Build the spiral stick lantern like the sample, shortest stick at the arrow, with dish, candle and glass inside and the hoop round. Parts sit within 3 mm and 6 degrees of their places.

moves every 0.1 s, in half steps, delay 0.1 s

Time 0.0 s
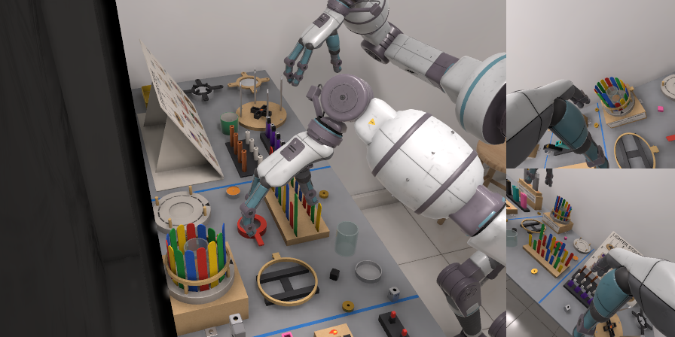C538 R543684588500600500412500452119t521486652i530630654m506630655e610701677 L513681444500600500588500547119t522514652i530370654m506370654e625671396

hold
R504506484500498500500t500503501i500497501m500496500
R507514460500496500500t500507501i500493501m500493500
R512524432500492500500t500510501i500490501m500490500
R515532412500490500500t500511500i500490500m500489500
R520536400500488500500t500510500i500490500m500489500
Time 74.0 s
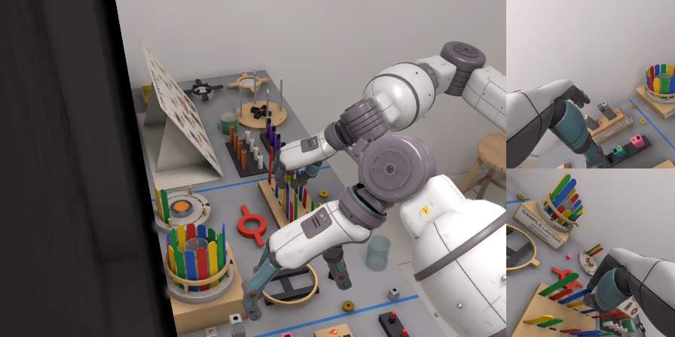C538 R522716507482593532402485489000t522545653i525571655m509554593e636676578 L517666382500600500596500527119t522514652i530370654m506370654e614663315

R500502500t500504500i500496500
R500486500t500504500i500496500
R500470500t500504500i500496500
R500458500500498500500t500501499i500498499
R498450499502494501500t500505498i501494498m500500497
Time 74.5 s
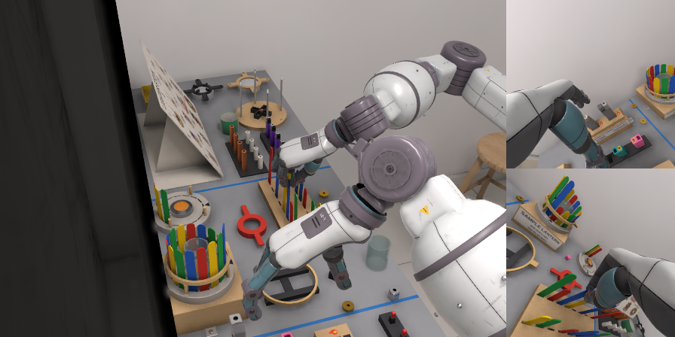C538 R522713507482593531402485489000t522548654i525568655m509554593e636675578 L517666382500600500596500527119t522514652i530370654m506370654e614663315

R489436500500486500500t501510496i502491496m500499496
R477424499500478500500t501511496i502490496
R452428496500468500500m500500496e488484491
R429442494500462500500t501510497m500500496
R412464494498458499500m500500496
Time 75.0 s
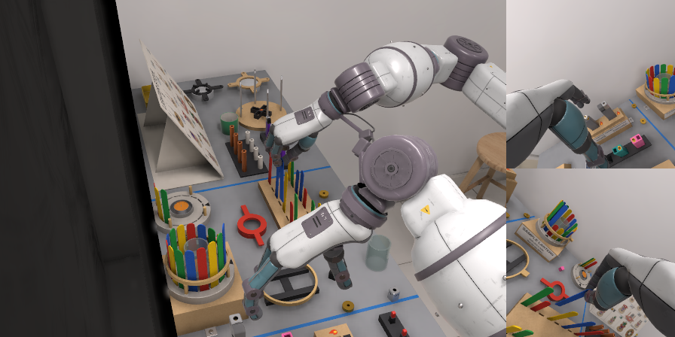C538 R513695506476593527406485468000t522550652i525567654m509554587e634670575 L517666382500600500596500527119t522514652i530370654m506370654e614663315

R403476494497458501500m500500496
R399484495497458503500
R399484495497458503500m500500496
R400484493499458504500e437474452
R398486492499460502500m500501497e431486445
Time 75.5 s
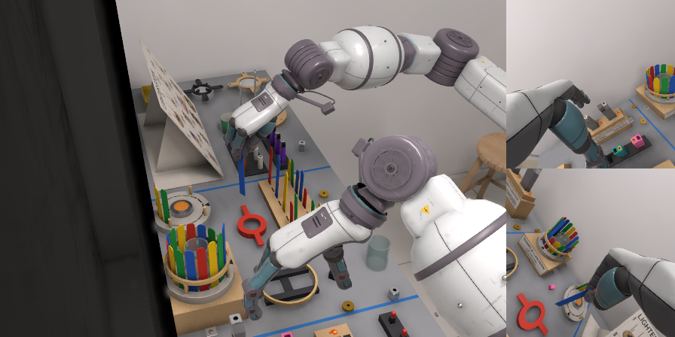C538 R488689505468593516424485437000t522550652i525567654m509554582e622661566 L517666382500600500596500527119t522514652i530370654m506370654e614663315

R398486492497460501500
R397488494497458501500
R403490494499460504500m500501498
R410494495499462504500
R422514495499464504500
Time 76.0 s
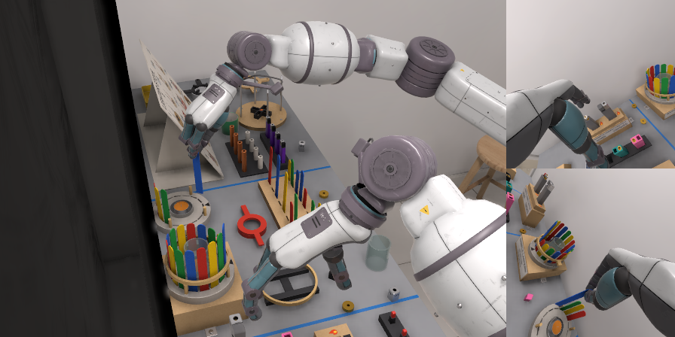C538 R463687503464593502450483415000t522550652i525567654m509555579e600660545 L517666382500600500596500527119t522514652i530370654m506370654e614663315

R434538498499466502500
R452562501501470503500
R471568502501478503500
R488564504501488503500
R499552504
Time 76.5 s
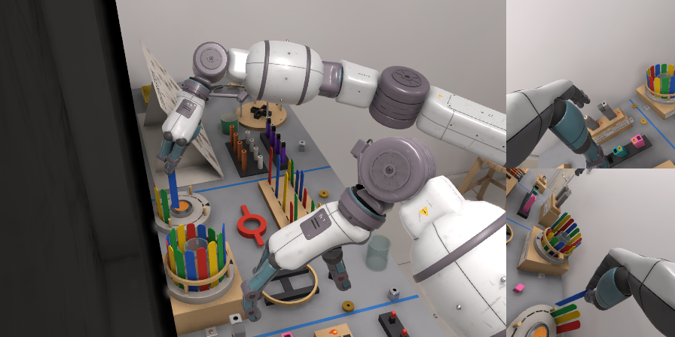C538 R452699501464593494471482406000t522550652i525567654m509555578e586667527 L517666382500600500596500527119t522514652i530370654m506370654e614663315

R501534503
R502516501
hold
hold
hold
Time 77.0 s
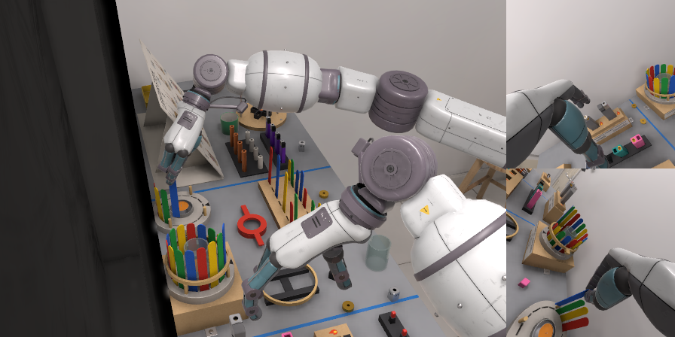C538 R452705502463593494472482406000t522550652i525567654m509555578e586671529 L517666382500600500596500527119t522514652i530370654m506370654e614663315

R497510503
R494520504
R494526504
R497524501
R498520499
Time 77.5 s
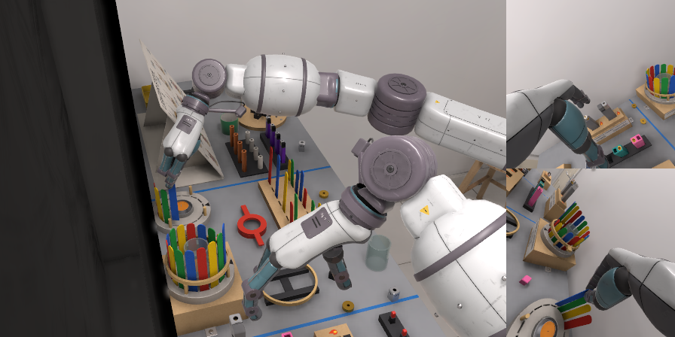C538 R451709502463593494472482406000t522550652i525567654m509555578e585673528 L517666382500600500596500527119t522514652i530370654m506370654e614663315

R501518498
R500518496
R500520496
R500512496
hold
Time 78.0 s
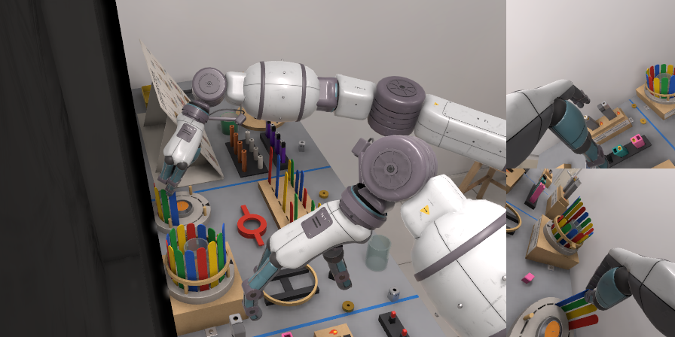C538 R451714501464593494472483406000t522550652i525567654m509555578e585675529 L517666382500600500596500527119t522514652i530370654m506370654e614663315

hold
hold
hold
hold
R499506504t502507498i501493498
R500510504t500502499i500498499
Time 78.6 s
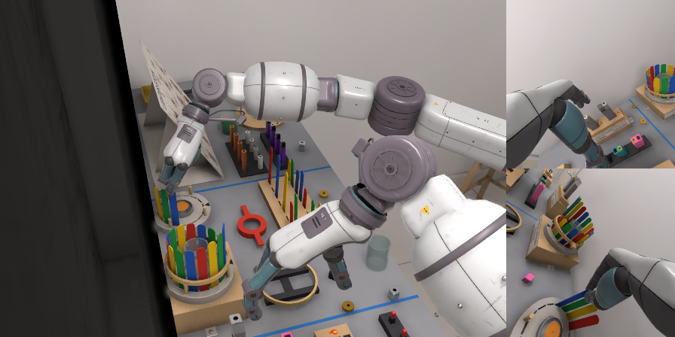C538 R451713501463593494472483406000t522550652i525567654m509555578e585675529 L517666382500600500596500527119t522514652i530370654m506370654e614663315

R500510504t500499500i500501500
R500508504
Rt500499500
R500502500t500499500i500501500
R501498498t500497500i499503500
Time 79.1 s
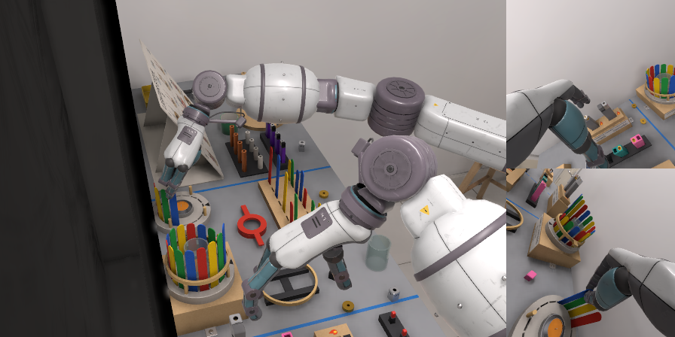C538 R451715502463593494472482406000t521548653i525569655m509555578e585676530 L517666382500600500596500527119t522514652i530370654m506370654e614663315

R500492500t500492500i499508500m500499503
R500476500i499507500m500500505
R502460501m500497507
R522452504500506500500t500497500i499502500m500499508
R544458509501516498500m500500506
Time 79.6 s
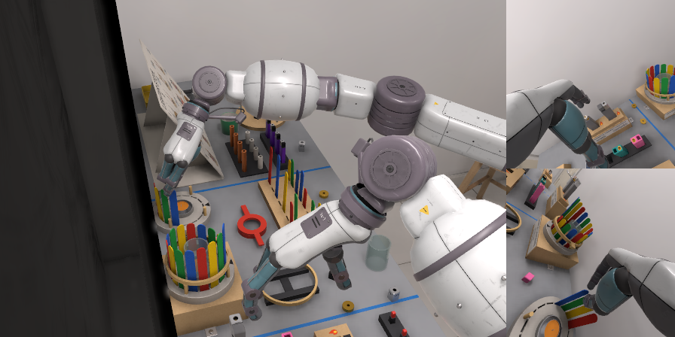C538 R452710502463593494472482406005t521540653i524576655m509553585e587673531 L517666382500600500596500527119t522514652i530370654m506370654e614663315

R567470516501524498500i500501500m500501505
R580482516500526500500
R590488518500528500500m500500503
R601490516500532500500
R609488517500536500500m500501502
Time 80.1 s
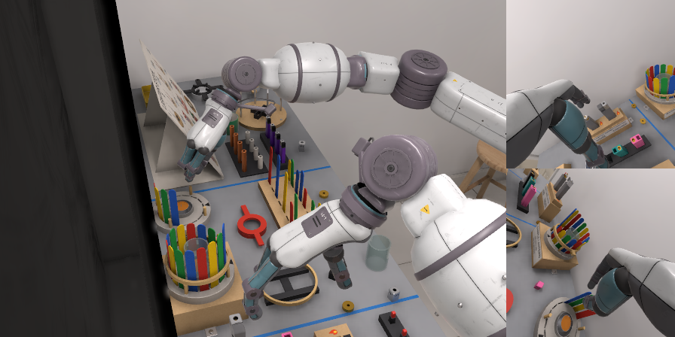C538 R470704506463593503451484414006t521539653i524577655m509554591e610668559 L517666383500600500596500527119t522514652i530370654m506370654e614663315

R615486519499538497500
R614486521499538497500e594528571
R612488520501538498500e587542562
R610490522501540498500
R610486520501540498500
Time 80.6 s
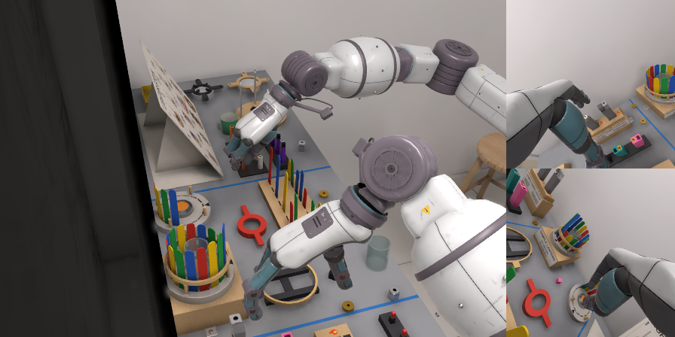C538 R499701512466593515426483435007t521539653i524578655m509555593e635675577 L517666382500600500596500527119t522514652i530370654m506370654e614663315

R610488522501540496500
R610494522501540496500
R602508521501540496500
R585536518501540496500
R561564513501538496500
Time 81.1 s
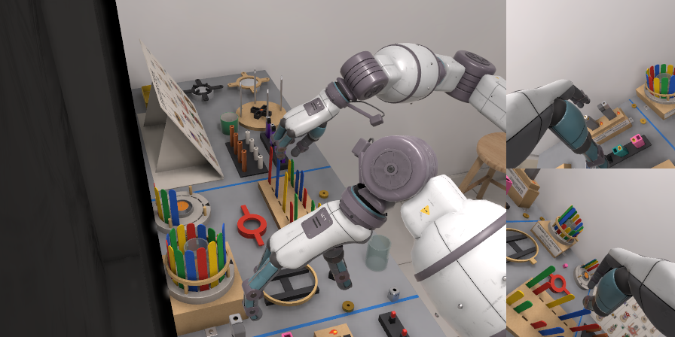C538 R526700517473593525408483464007t521539653i524578655m509555593e649688584 L517666382500600500596500527119t522514652i530370654m506370654e614663315

R534588507501534496500
R514592503501528496500
R502580501501520496500
R500554500501514498500
R500526500
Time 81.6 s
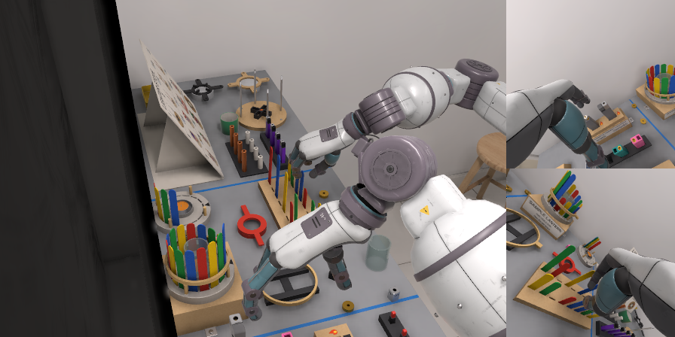C538 R533719518481593531402484487007t521539653i524578655m509555593e650691585 L517666382500600500596500527119t522514652i530370654m506370654e614663315

R500508500501502498500
hold
hold
R500512500t500501500i500499500
R500526500t500503500i500496500
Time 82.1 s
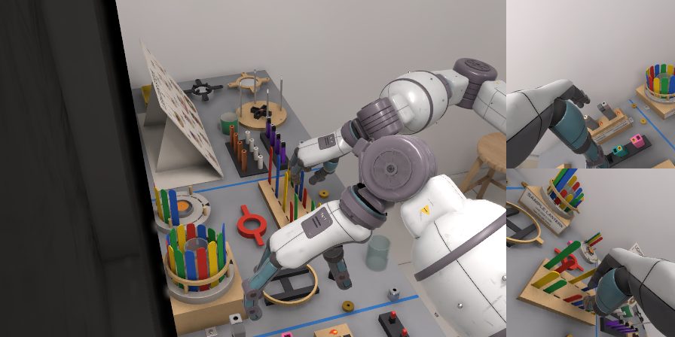C538 R533721518482593532402485489007t521539653i524578655m509555593e650691584 L517666382500600500596500527119t522514652i530370654m506370654e614663315

R500538500
R500538500t500503500i500496500
R500530500t500503500i500496500
R500518500i501496500
R501508498t500503500i501496500
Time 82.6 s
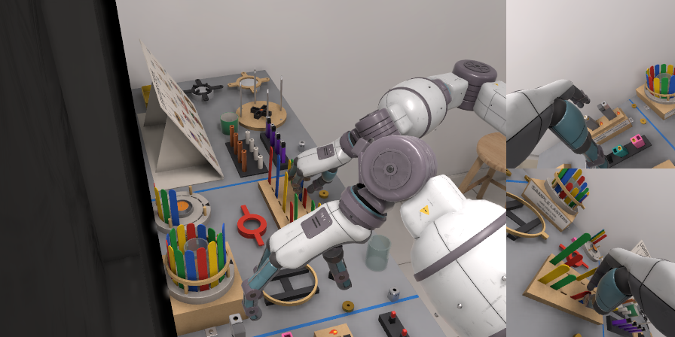C538 R533729518482593532402485489000t522543653i524572655m509555593e651692585 L517666382500600500596500527119t522514652i530370654m506370654e614663315

R501500498i501496500
R500486500t500503500i500496500
R500472500t500503500i500496500
R500462500i500497500
R500456500t500499500i500499500
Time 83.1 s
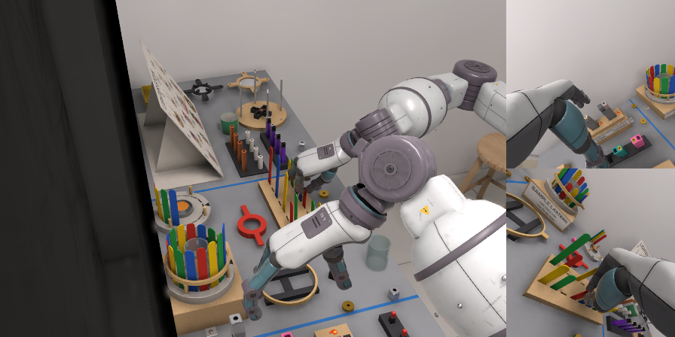C538 R533727518482593532402485489000t522546653i525567655m509555593e650691585 L517666382500600500596500527119t522514652i530370654m506370654e614663315

R500444500t500503499i501496498m500500499
R502430501t501508498i502491497m500499496
R502410501t501511496i502490496
R498398499m500500496
R487394499t501510497i501490497m500500496
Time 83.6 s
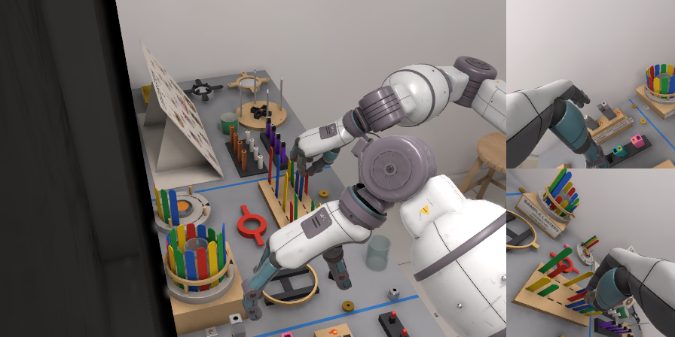C538 R533712518482593532402485489000t522547653i526565655m509554590e649688584 L517666382500600500596500527119t522514652i530370654m506370654e614663315

R472400500i501490497m500500496e466454487
R444430501m500500496
R413468502m500500496
R395500504
R392522503m500500496
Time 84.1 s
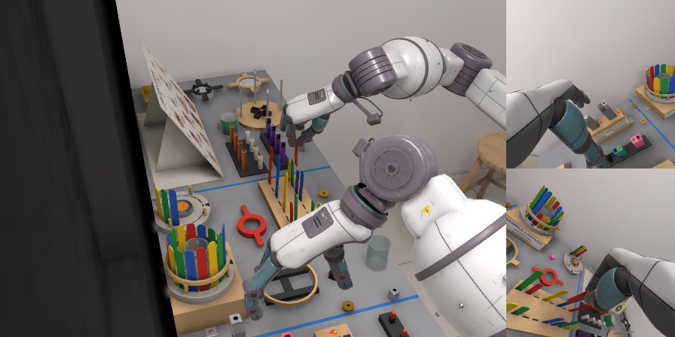C538 R520691519483593532402486489000t522547653i525564655m509554583e636673577 L517666382500600500596500527119t522514652i530370654m506370654e614663315

R393534503
R393534503499500504500e446476464
R393534503m500501498e443482460
R393536503
R393536505500500504500
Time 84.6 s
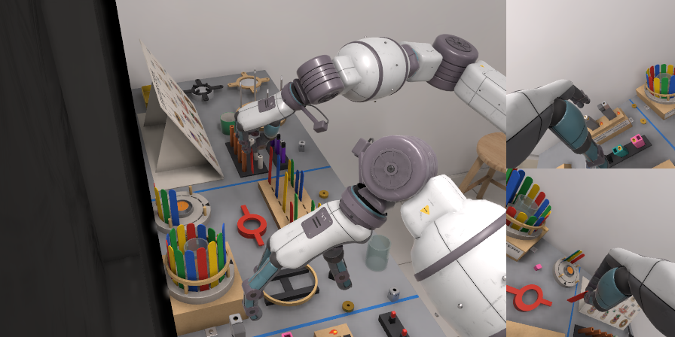C538 R493698520483594531402486490000t522547653i525564655m509555579e622666567 L517666382500600500596500527119t522514652i530370654m506370654e614663315

R395536504
R400540504
R412546504
R440554504
R471558504e482524491
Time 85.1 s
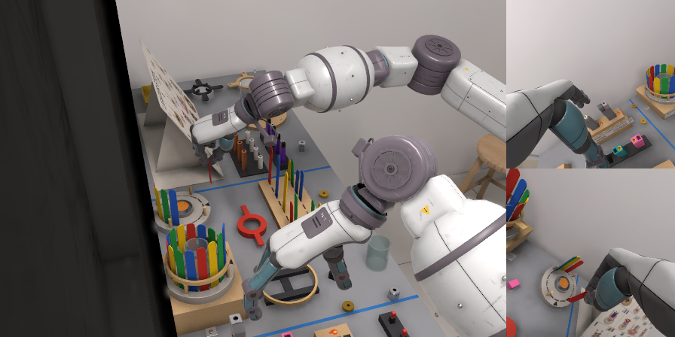C538 R469708520483593531402485490000t522547653i525564655m509555578e608663555 L517666382500600500596500527119t522514652i530370654m506370654e614663315

R492554503e495522502
R499544504e502520507
R502526501499500502500e499512504
R500510500e501504503
hold
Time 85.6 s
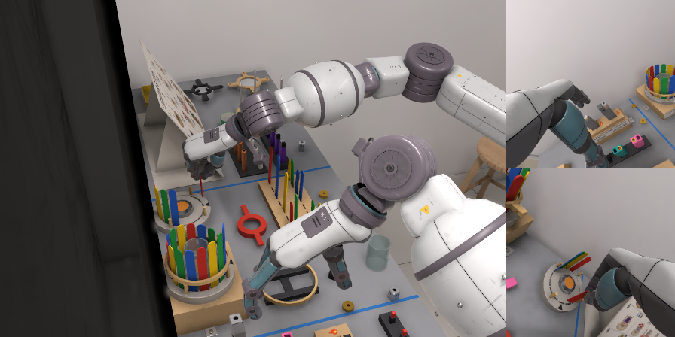C538 R467719521481593531402484490000t522547653i525564655m509555578e607667555 L517666383500600500596500527119t522514652i530370654m506370654e614663315

hold
R503496499502500505500
R503494497505500510500
R503498497503500510500
R501504496502500507500
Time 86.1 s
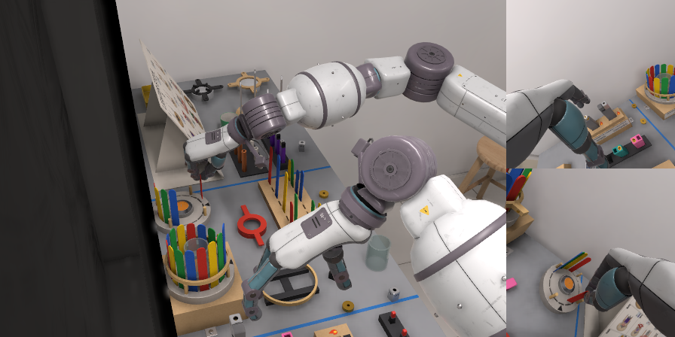C538 R467718520477592533403480489000t522547653i525564655m509555578e608667557 L517666382500600500596500527119t522514652i530370654m506370654e614663315

hold
Rt502511496
hold
hold
R504510501
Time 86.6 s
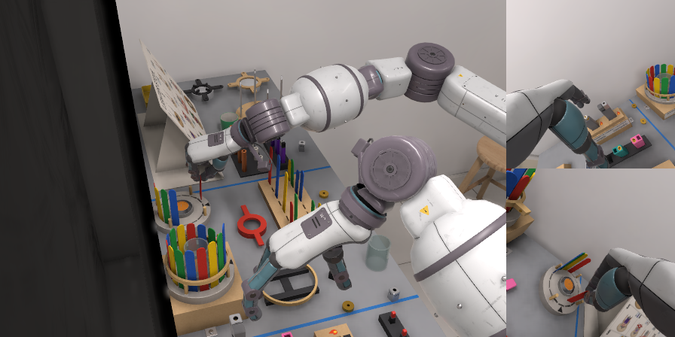C538 R467719520475591533403478489000t522547652i525564655m509555578e609667557 L517666382500600500596500527119t522514652i530370654m506370654e614663315

R503520503
R503526503
R500524500
R500522500
R498520499
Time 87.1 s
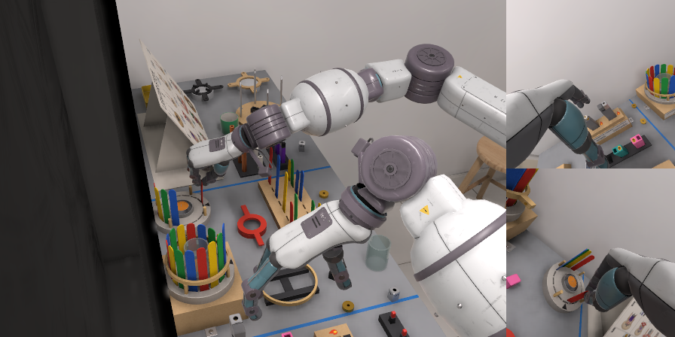C538 R467724520475591533403478489000t522547652i525564655m509555578e609669557 L517666382500600500596500527119t522514652i530370654m506370654e614663315

R496520499
R494520498
hold
hold
R499508502t505509498
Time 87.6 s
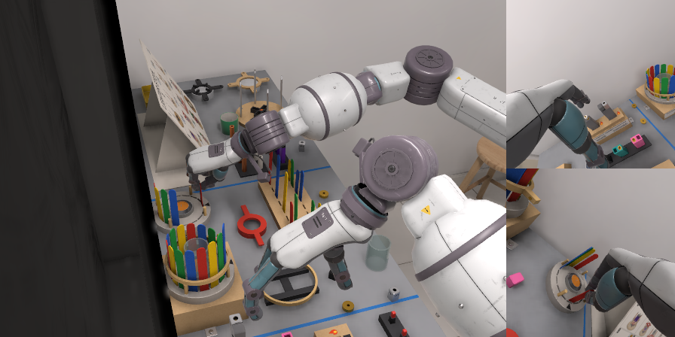C538 R467726520475591533403478489000t520549652i525565655m509555578e608669557 L517666382500600500596500527119t522514652i530370654m506370654e614663315

R499508502
R499506502
R499494502
R499482502
R501470503
R502466501
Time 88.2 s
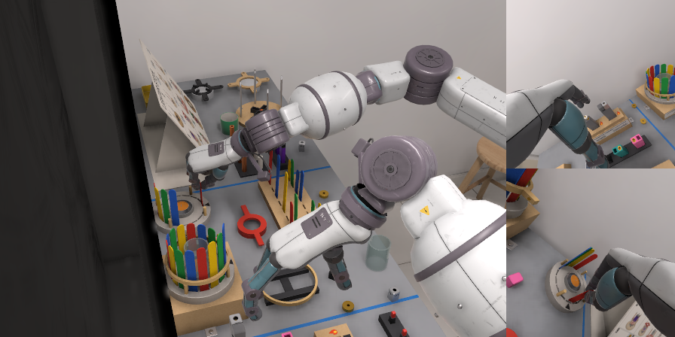C538 R467724520475591533403478489000t521548652i525565655m509555578e608668557 L517666382500600500596500527119t522514652i530370654m506370654e614663315

R503476499
hold
R500500500
hold
hold
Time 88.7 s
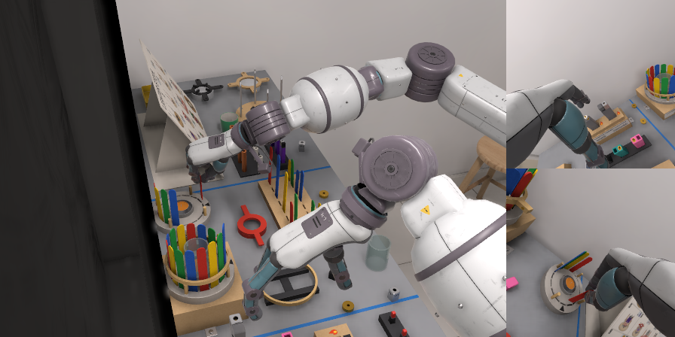C538 R467720520475591533403478489000t521548652i525565655m509555578e609667557 L517666382500600500596500527119t522514652i530370654m506370654e614663315

R504506500
R508514497
R506520496
R503520499
R500520500
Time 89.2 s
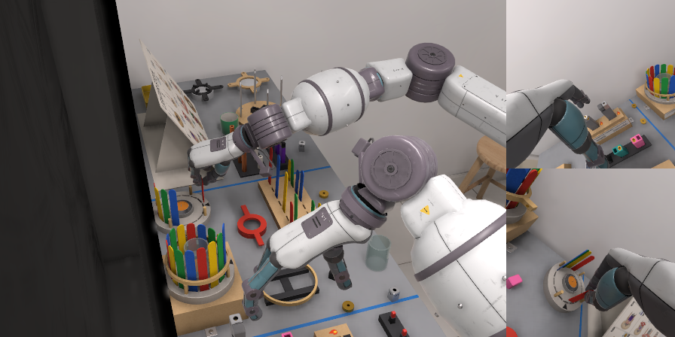C538 R468723519475591533403478489000t521548652i525565655m509555578e609668557 L517666382500600500596500527119t522514652i530370654m506370654e614663315

R498518499
R494518498
R494518500e496512499
R496514499
R498506499
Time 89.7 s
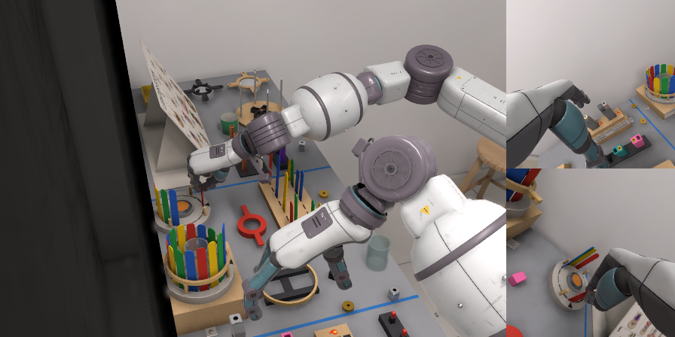C538 R467728519476591533403478489000t521548652i525565655m509555578e608670557 L517666382500600500596500527119t522514652i530370654m506370654e614663315

hold
hold
R502504501t504507498i501492497
R501510503t501502499i500497499
R501512503t500499500i500501500
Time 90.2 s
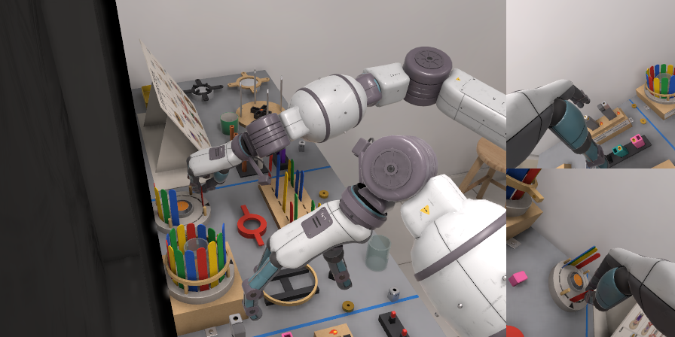C538 R467728519475591533403478489000t521548652i525565655m509555578e608670557 L517666382500600500596500527119t522514652i530370654m506370654e614663315

R499508502
Rt500499500i500501500
hold
R500498500t501497500i500503500
R500494500t501492500i499509499m500499504
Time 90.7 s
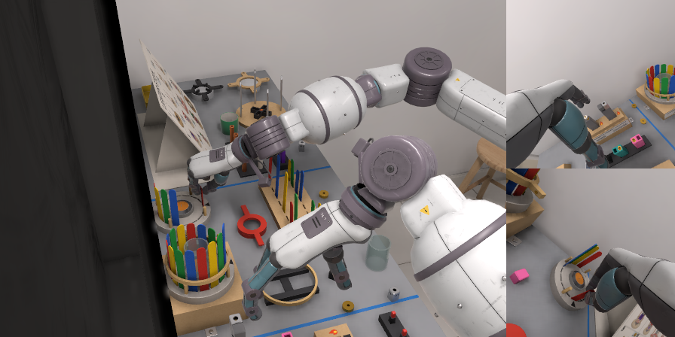C538 R467730520475591533403478489000t520546653i525567655m509555578e608670557 L517666382500600500596500527119t522514652i530370654m506370654e614663315

R500476500t501491500i499510499m500498508
R502458501t500494501i499508500m500499507
R511440504498500499500t500498501
R527436513496500499500t500501501m500500503
R555444530491500496500t500501500m500500503
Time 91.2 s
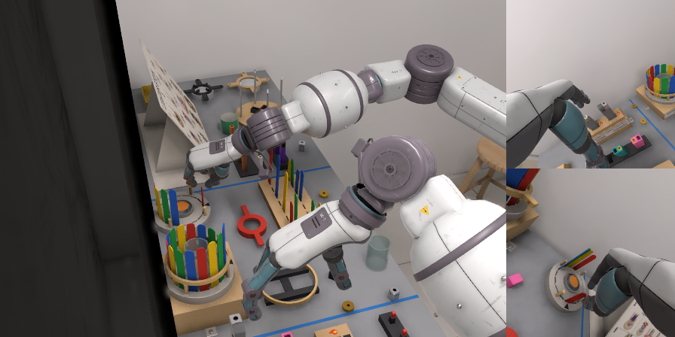C538 R469721520476591533403478489008t521538653i524577655m509554586e611668559 L517666382500600500596500527119t522514652i530370654m506370654e614663315

R581458545486500492500
R597466553482498491500m500500503
R601468555483498489500m500500503
R599470554483498489500
R598470551481500488500m500501502
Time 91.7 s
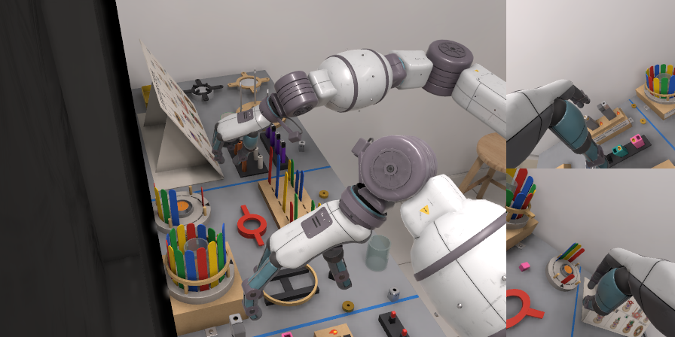C538 R490710531481596521402482491007t521539653i524578655m509554591e631674575 L517666383500600500596500527119t522514652i530370654m506370654e614663315

R600470552481500488500m500501502
R601472555481498488500
R601486555483498489500
R594508552483498489500
R573544539487500490500e560558523
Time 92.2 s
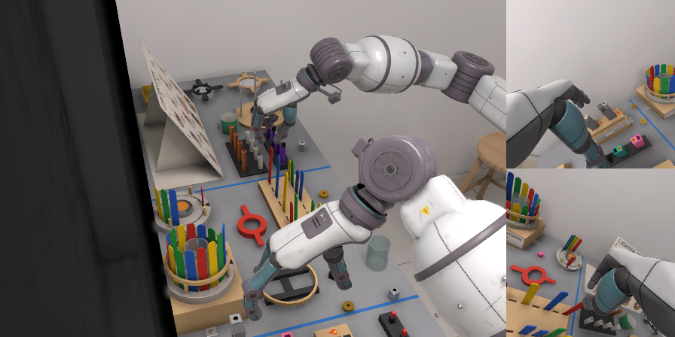C538 R516705543488599505401488492007t521539653i524578655m509555593e651690585 L517666382500600500596500527119t522514652i530370654m506370654e614663315

R546572525490500492500
R521578512
R505560504
R500534500
hold
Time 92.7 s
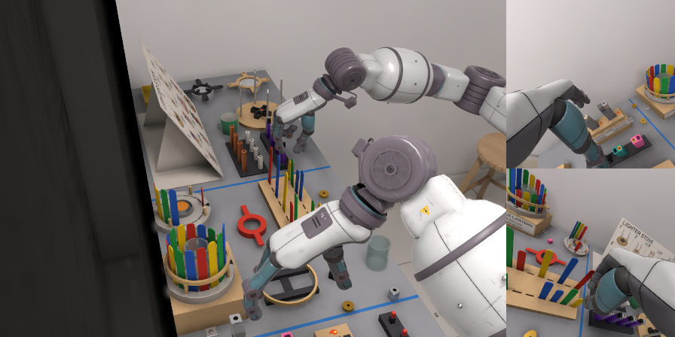C538 R524720547492600499401492493007t521539653i524578655m509555593e659698587 L517666382500600500596500527119t522514652i530370654m506370654e614663315

hold
hold
R499512502t500502500i500499500
R499528502t500505500i500495500
R501538503t500505500
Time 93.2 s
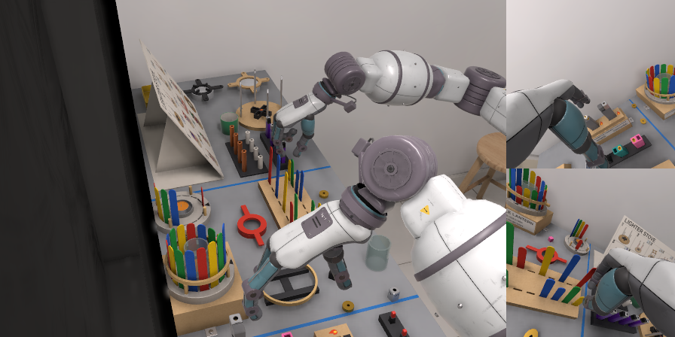C538 R524722548492600499401492493006t521540653i524577655m509555593e659698587 L517666382500600500596500527119t522514652i530370654m506370654e614663315

R501538503t500505500i500495500
R500528500t500505500i501495500
R500518500t500505500i501495500
Rt500505500i501495500
R500500500t500505500i501495500
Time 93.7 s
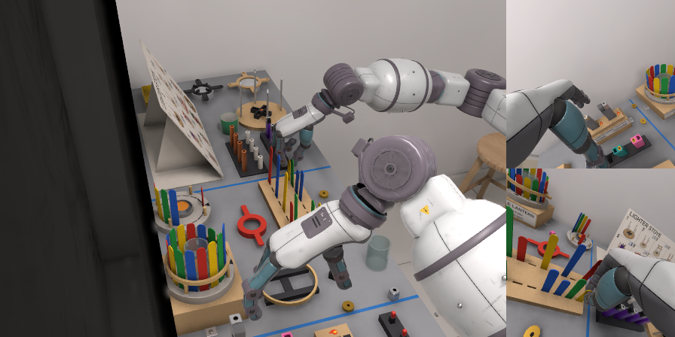C538 R525729548492600499401492493000t521547653i525569655m509555593e661700587 L517666382500600500596500527119t522514652i530370654m506370654e614663315

R500486500t500503499i500497499
R500472500t501507497i501493497m500500497
R500462500t501511495i501489495m500499496
R500456500i502489496
R500444500m500500496
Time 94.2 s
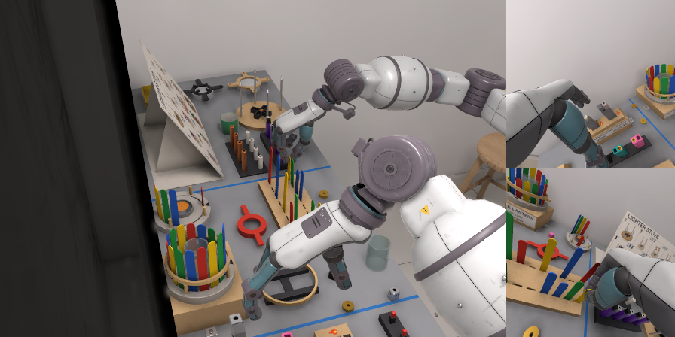C538 R525723548492600499401492493000t521550653i525567654m509554590e659699587 L517666382500600500596500527119t522514652i530370654m506370654e614663315

R500430500m500500496
R500410500t501510497m500500496
R498398499m500500496
R491392494500498500500
R477400489500494500500m500500496
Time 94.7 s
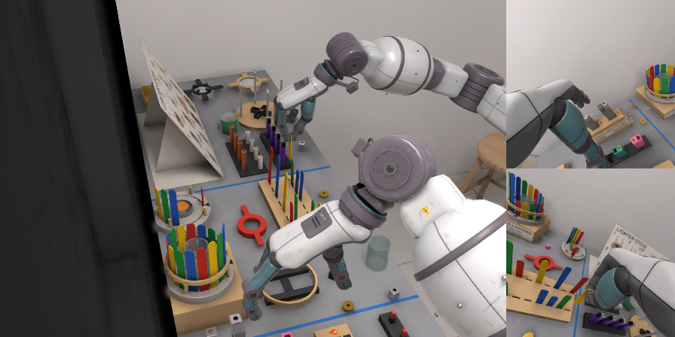C538 R524702548492600499401492493000t521550653i525567655m509554584e653692586 L517666382500600500596500527119t522514652i530370654m506370654e614663315

R446428479500490500500
R419462470500486500500m500501497
R402496464500482500500e431438467
R399516462499480502500e431450462
R399530462499480502500t502510497m500501499e426462458
